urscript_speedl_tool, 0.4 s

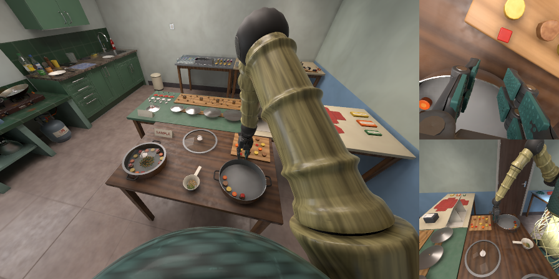R 217 713 599, 0 100 -1, 100 0 -3, 38. Camera 803, 0 69 72, 100 0 0

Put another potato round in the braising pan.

speedl(in_tool([0.212, 0.019, 0.027, 0.00, 0.00, -0.08]), a=5)
rq_move(167)
